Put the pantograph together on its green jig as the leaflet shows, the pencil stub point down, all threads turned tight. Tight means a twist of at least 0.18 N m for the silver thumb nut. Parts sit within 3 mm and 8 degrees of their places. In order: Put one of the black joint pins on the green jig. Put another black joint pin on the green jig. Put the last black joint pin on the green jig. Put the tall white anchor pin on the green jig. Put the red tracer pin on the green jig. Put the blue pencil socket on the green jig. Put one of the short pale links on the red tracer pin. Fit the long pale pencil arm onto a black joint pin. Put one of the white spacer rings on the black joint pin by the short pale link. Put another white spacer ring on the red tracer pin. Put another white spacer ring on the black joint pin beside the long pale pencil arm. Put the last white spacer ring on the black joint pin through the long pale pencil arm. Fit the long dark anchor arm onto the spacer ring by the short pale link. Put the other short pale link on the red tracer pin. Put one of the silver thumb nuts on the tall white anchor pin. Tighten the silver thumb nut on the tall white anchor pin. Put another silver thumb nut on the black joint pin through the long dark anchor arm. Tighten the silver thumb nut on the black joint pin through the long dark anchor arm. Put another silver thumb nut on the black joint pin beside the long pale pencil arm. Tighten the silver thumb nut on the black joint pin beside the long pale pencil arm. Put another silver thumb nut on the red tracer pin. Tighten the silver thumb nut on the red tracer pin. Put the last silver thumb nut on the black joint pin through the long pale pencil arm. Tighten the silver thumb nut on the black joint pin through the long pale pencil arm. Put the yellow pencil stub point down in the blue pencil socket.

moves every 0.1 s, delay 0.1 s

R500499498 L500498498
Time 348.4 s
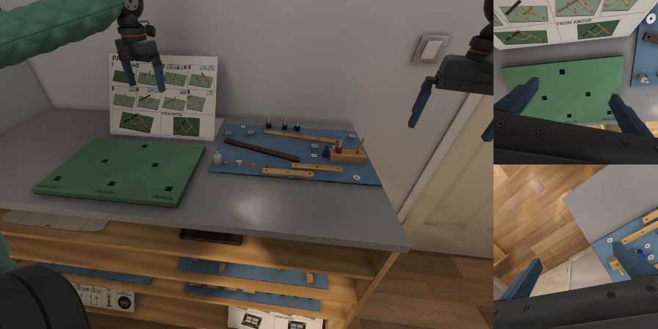C537 R599555348500600500411500545110e678517250 L425560427500600500589500455110e341534337 E526537

B499501504
B497505515
B494509530
B492513545
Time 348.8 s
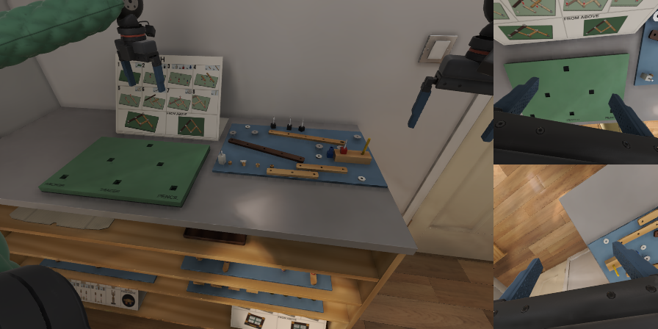C537 R598556348500600500411500545110e677517248 L425560427499600500589500455110e341534339 E526537

R497497499 B489517556
B487520567
B486522572
L502497498 B485523577
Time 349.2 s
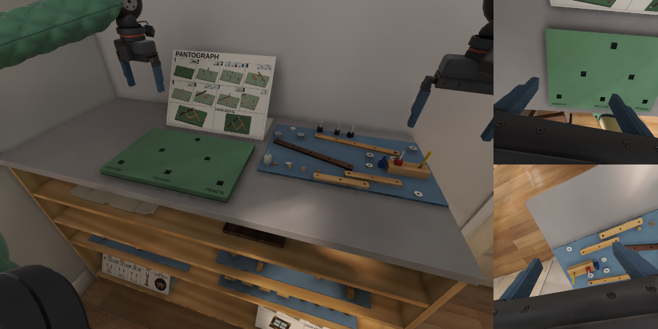C537 R598555348500600500411500545110e679517245 L425560426500600500589500455110e345535341 E526537

B485522574
B486520570
B488518562
B490515550
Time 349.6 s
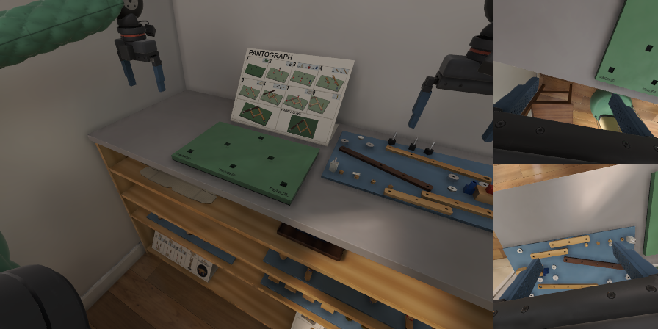C537 R599555348500600500411500545110e680517246 L426560426500600500589500455110e345534340 E526537

B493512537
B496506520
hold
hold
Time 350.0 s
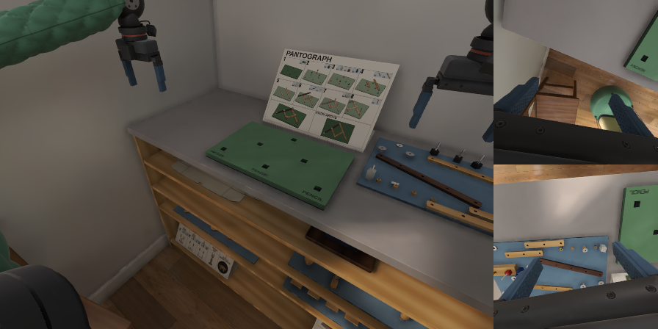C537 R600555348500600500411500545110e679517249 L426560427500600500589500455110e343534338 E526537

hold
hold
hold
R499498499 B500500500 E491499
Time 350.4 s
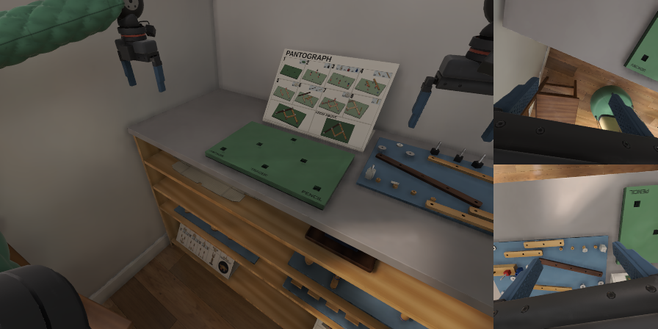C537 R599555348500600500411500545110e677517251 L425560427500600500589500455110e341534337 E526537

E467497
R502500498 L502497498 E435494
E406492
E393491
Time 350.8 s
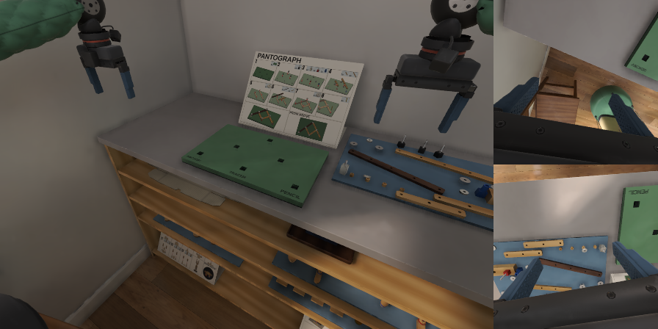C537 R579556362500600500405500531110e672517277 L396560413500600500595500469110e326534311 E518536

E401492
E429494
hold
hold
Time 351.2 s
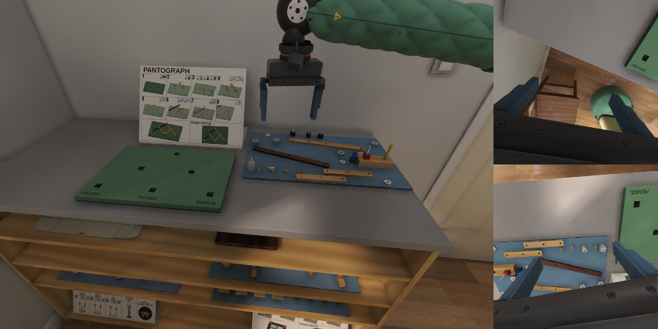C535 R523556381500600500400500493110e641518338 L334561360500600500600500507110e307535239 E495534

hold
hold
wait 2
R502500504500500500460 L503495498
R504503510500500500460 L504490497
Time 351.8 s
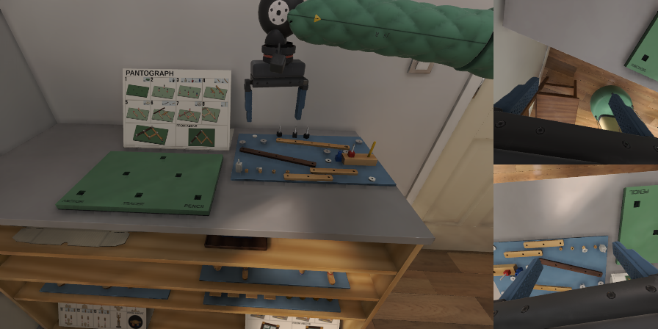C535 R518557382500600500401500489110e637518342 L330561354500600500599500511110e307535233 E494534

R506508519500499500460 L507482494
R507512528500499500460 L510476492
R509516537500498500460e491512510 L512470491
R510518544500498500462e491512510 L513467490
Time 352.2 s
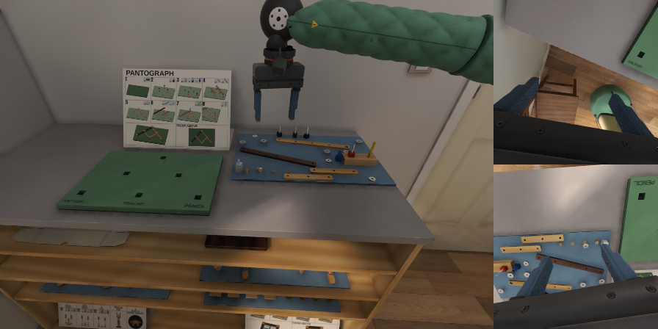C535 R520560390500600500401500489069e637521344 L332555352500600500599500511110e307534233 E494534

R511519547501498500500e489513511 L514464489
R511520547501498500500e488515512 L513464489
R512520548501497500500e486515513 L513464489
R512520548e483514514 L514464488
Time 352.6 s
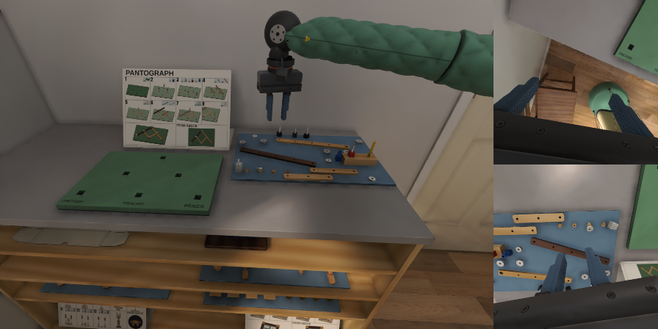C535 R524568409500600499401500486031e634526347 L337542348500600500599500511110e308530233 E494534

R511521549501498500500e480513515 L514464488
R511521549501498500500 L514464489
R511520548501498500500 L514464489e505480507
R511520548501498501500 L514465488e506477504
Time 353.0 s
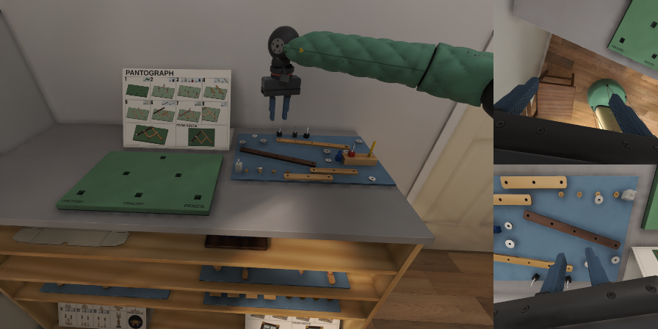C535 R529578432501600499402500482031e626532353 L343526343500600500599500511110e310524234 E494534

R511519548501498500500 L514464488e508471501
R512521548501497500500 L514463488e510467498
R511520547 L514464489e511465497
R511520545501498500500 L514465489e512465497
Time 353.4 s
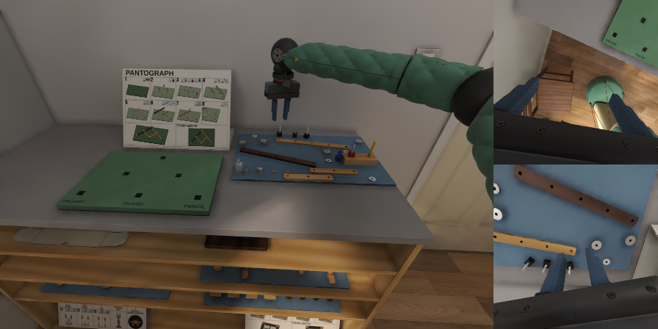C535 R533586449500600499402500479031e620536357 L347513339500600500599500511110e312515232 E494534

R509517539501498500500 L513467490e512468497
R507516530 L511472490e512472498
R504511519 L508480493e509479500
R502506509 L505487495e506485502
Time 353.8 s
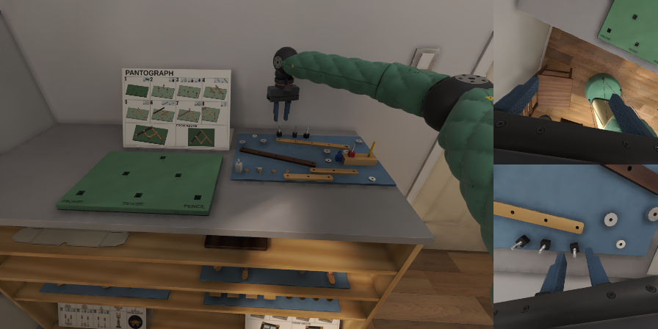C535 R536594466500600499403500477031e610540362 L352501335500600500599500511110e316503228 E494534

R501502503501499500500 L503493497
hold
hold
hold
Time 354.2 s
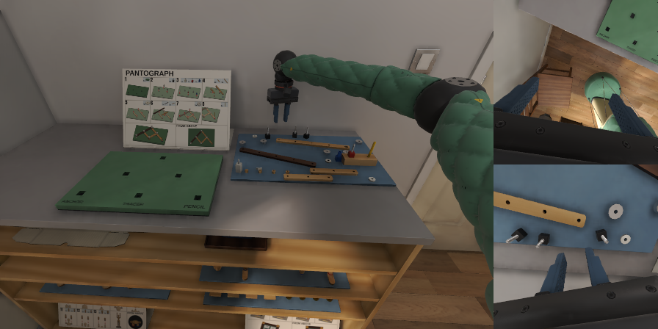C535 R537597468500600500403500476031e608542363 L353498335500600500599500511110e317501228 E494534

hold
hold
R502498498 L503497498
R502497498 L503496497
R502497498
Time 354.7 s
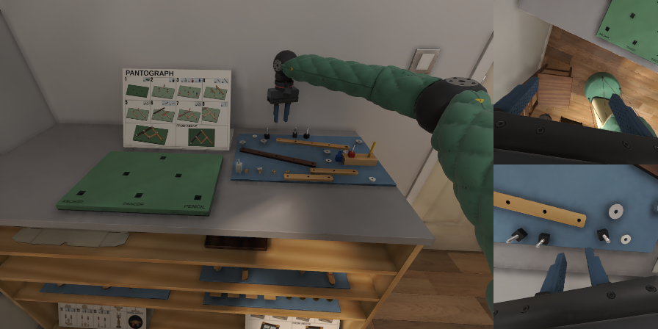C535 R537596468500600500403500476031e608541362 L353498334500600500599500511110e317500227 E494534

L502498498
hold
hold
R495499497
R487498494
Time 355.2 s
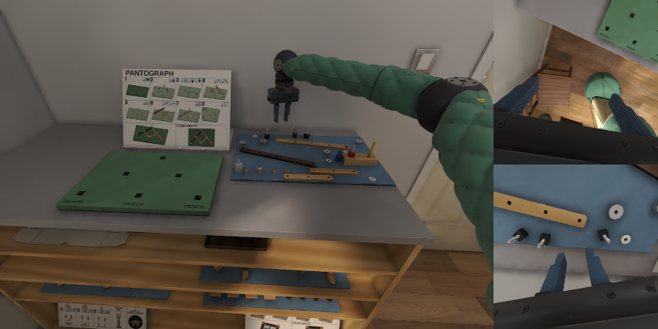C535 R537596468500600500403500476031e608541362 L354498334500600500599500511110e317500227 E494534

R478499491
R473499490500499500500
R475500490
R482499493
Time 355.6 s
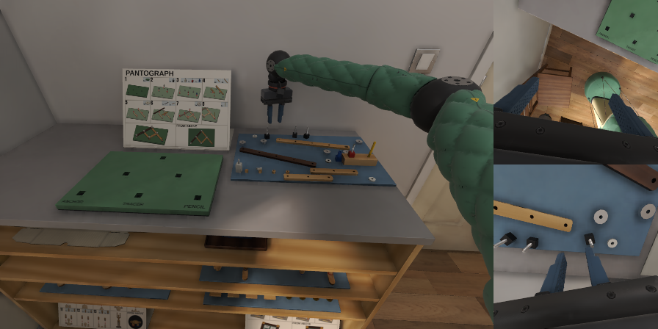C535 R529596465500600500403500476031e605541363 L353498334500600500599500511110e317501228 E494534

R491499496
hold
hold
hold
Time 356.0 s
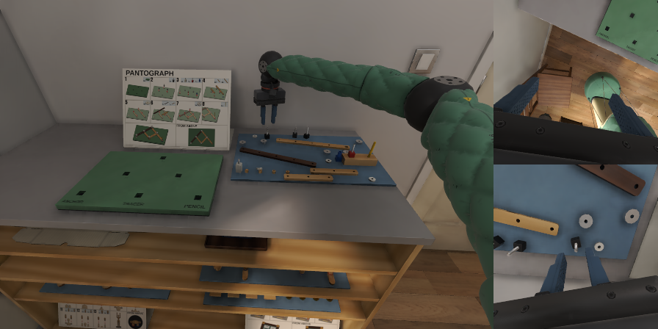C535 R524596464500600500403500475031e603541364 L354497334500600500599500511110e317500227 E494534

R501503499
R501508499500499500500
R501516499
R501521500
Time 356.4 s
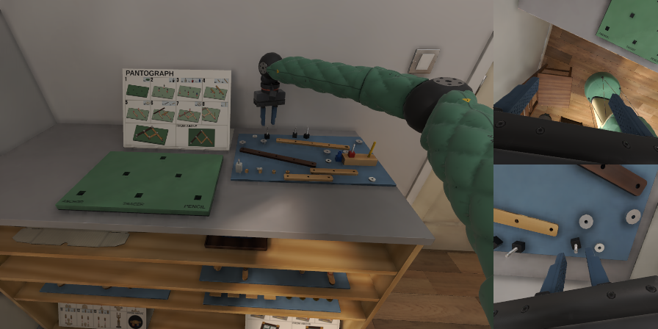C535 R524599464500600499403500474031e603543364 L354498334500600500599500511110e317500228 E494534

R502524500
R501523500501499500500
R501518499
R501509499
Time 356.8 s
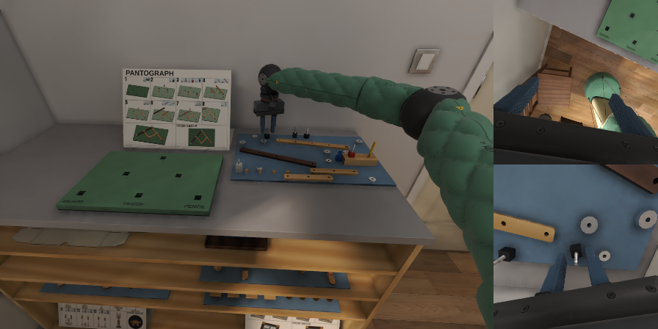C535 R524609464501600500404501473031e603548365 L354498334500600500599500511110e317500227 E494534

R501503499
hold
hold
hold
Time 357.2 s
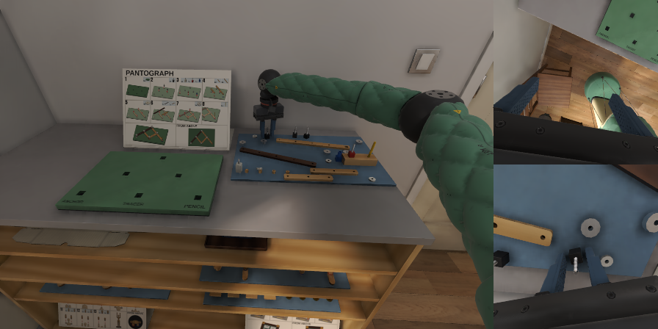C535 R524611464501600500404501473031e603549365 L354498334500600500599500511110e317500227 E494534

R501499499500500501469
hold
hold
hold
hold
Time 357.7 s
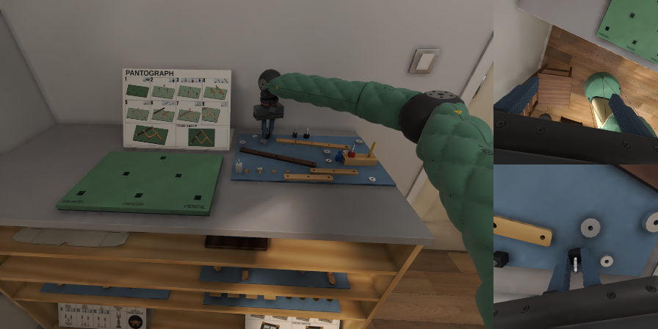C535 R524611464500600500404500473017e603549365 L354497334500600500599500511110e317500228 E494534

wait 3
R501494499
R501489498
R498483495
R494479491500501500500
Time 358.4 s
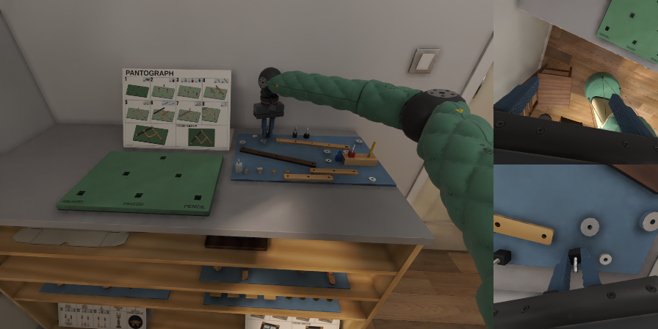C535 R523608463500600500404500473017e604547364 L354498334500600500599500511110e317500227 E494534

R485479485500502500500
R477483478500503500500e489491503
R469490470499504500500
R465494465499504500500
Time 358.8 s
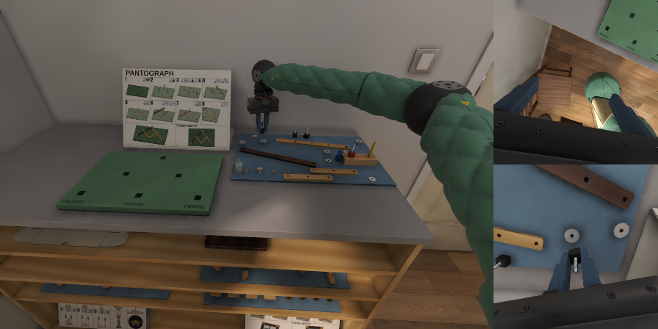C535 R514602456500600500403500478017e603543364 L354498334500600500599500511110e317500228 E494534

R461497462500504500500
R461498463500505500500
R457499465500505500500
R455499471500505500500
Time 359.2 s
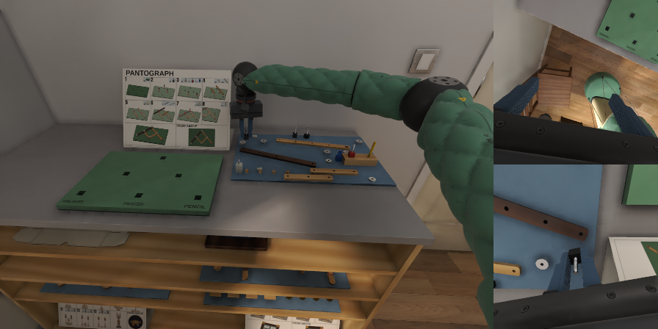C535 R500601442501600500401501483017e601542365 L354498334500600500599500511110e317500228 E494534

R451499477500505501500
R451499482499505501500e459501509
R450499485499505500500
R448498487500504500500
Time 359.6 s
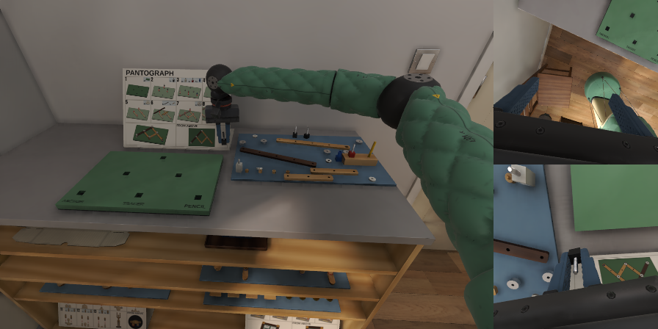C535 R479601434500600499400500491017e590541368 L354497334500600500599500511110e318500228 E494534

R446498487501504501500
R446498487501505501500
R447498487500505500500
R448498487500505500500
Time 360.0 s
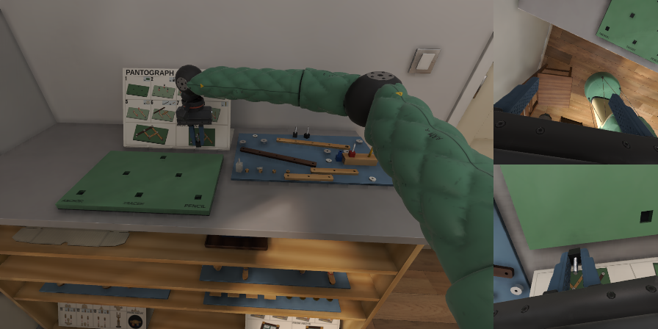C535 R454601428500600499400500498017e567540371 L354497334500600500599500511110e318500228 E494534

R449500487501505500500
R451501488501505501500
R460502490
R471503492500502501500e463505497
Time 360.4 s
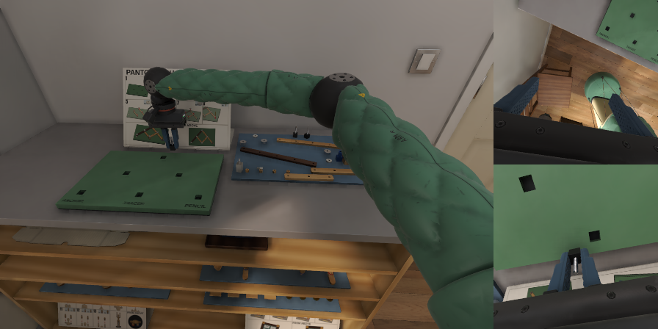C535 R436602424500600500400500504017e553541371 L354497334500600500599500511110e319500228 E494534

R483504495500502500500
R493503498
hold
R500499499
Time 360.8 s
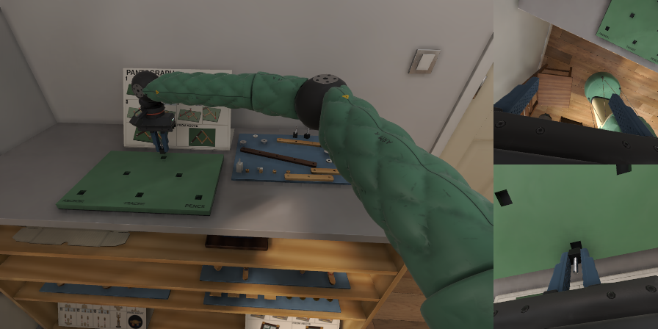C535 R429604423500600500400500506017e545542370 L355497334500600500599500511110e319500228 E494534

hold
hold
R501498499501500501500
R501500498502500502500
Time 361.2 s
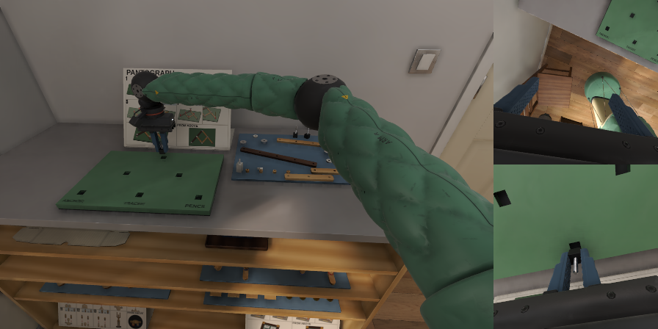C535 R429604423500600500400500506017e544542370 L354497334500600500599500511110e319500228 E494534

R500502497504500503500
R500504498505500504500
R501503498505500505500
R502503498505500505500
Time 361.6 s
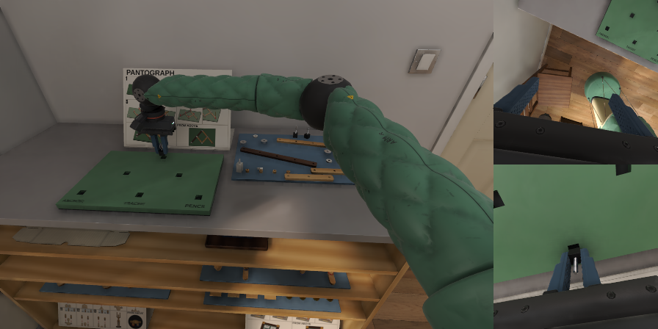C535 R428606423496600505400495506017e548542370 L354497334500600500599500511110e319500228 E494534

R502503498505500505500
R501504498504500504500
R501503499
R501502499
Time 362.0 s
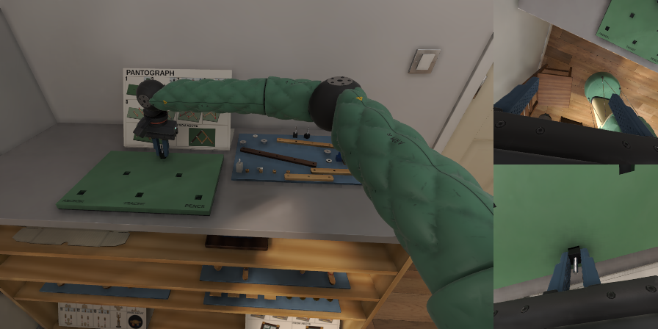C535 R428608422490599511401489505017e553543371 L354497334500600500599500511110e318500228 E494534

R502501499
R502500498
R503500497
R503500497499500499500
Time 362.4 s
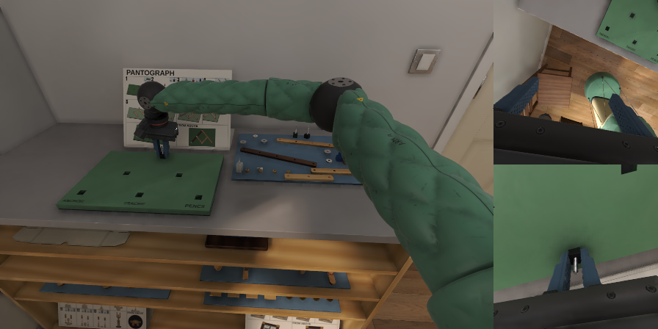C535 R429609422490599512401489505017e553544371 L354497334500600500599500511110e318500228 E494534

R502500498498500498500
R501501498496500496500
R501502499494500495500
R501503499493500494500
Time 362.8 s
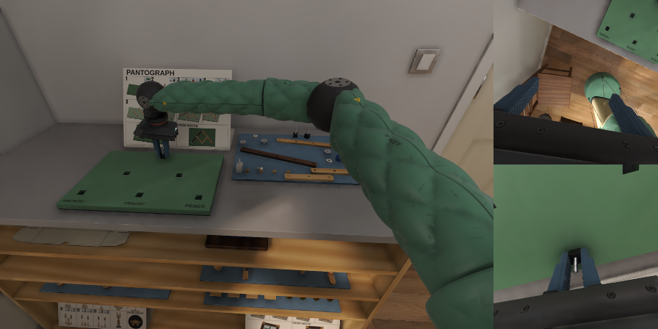C535 R429609422494600507400494506017e550544371 L354497334500600500599500511110e318500228 E494534

R500503499493500494500
R501502499495500495500
hold
hold
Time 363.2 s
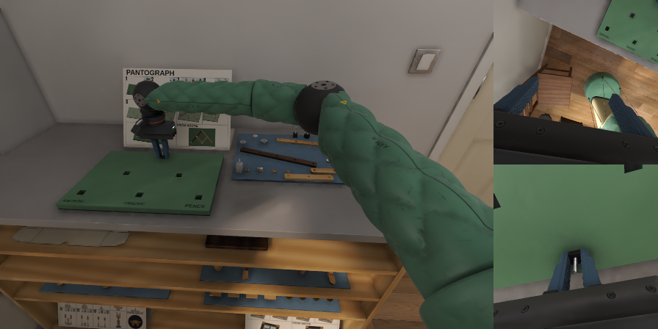C535 R429610422500600500400500506017e545545370 L354497334500600500599500511110e319500228 E494534

R501499499500500500514
hold
hold
hold
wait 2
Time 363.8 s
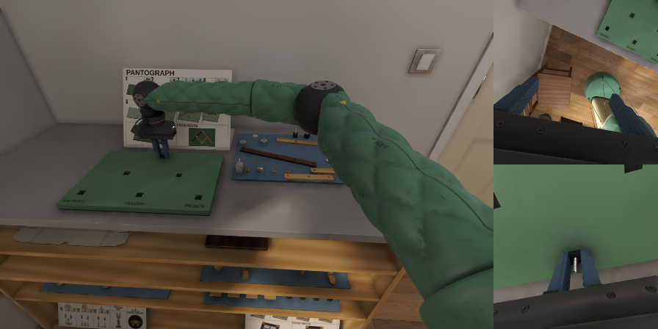C535 R429610422500600500400500506022e544545370 L354497334500600500599500511110e318500228 E494534

hold
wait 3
R501494499
R501488499
R502477499
